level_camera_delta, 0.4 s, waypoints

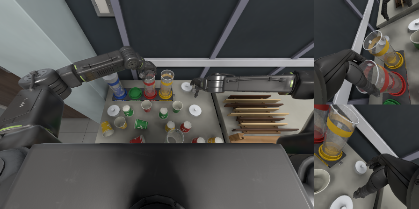R 220 520 363, 0 100 0, -9 0 100, 74, tips 13 -4 105, 17 83 105, 3 83 105, -11 84 102, -23 83 88. L -43 479 434, -4 100 5, -77 0 -63, 74, tips 11 8 104, 18 -80 107, 3 -77 106, -11 -75 103, -23 -76 91. Base. Head 0 63. Camera 647, 0 89 45, 100 0 0

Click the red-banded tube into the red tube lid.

R500501501500500500501t500500500m500500500r500500500l500500500 L499519501499500500485t502466503i500513501m500509499r500502499l500499499 B500500500 E500499
